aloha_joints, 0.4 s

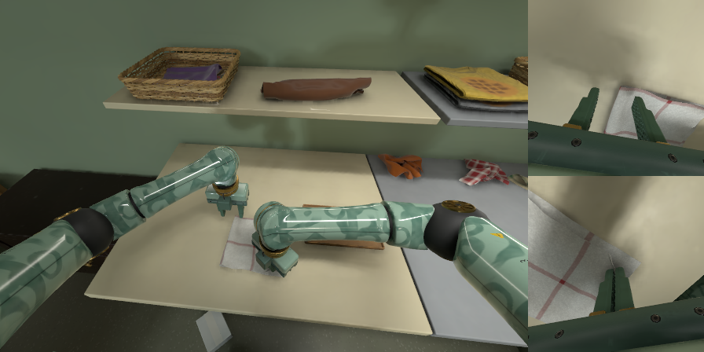R joints 70 12 -99 99 92 -97 163, 351 6 841, 0 0 -100, -66 -75 0, 2. L joints 55 25 -61 86 91 -115 -92, 491 144 863, 0 -1 -100, 0 -100 1, 47. Torso joints 368. Base. Head 6 46. Camera 136 8 1406, 69 7 -72, 10 -99 0
[0.954, 0.438, -1.067, 1.499, 1.595, -2.010, -1.609, 0.43, 1.215, 0.205, -1.727, 1.727, 1.604, -1.690, 2.837, 0.02, 0.368, 0.000, 0.000, 0.000, 0.101, 0.800]

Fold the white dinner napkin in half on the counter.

[0.933, 0.428, -1.078, 1.504, 1.567, -1.992, -1.602, 0.41, 1.215, 0.205, -1.727, 1.726, 1.604, -1.690, 2.837, 0.01, 0.368, 0.000, 0.000, 0.000, 0.101, 0.801]
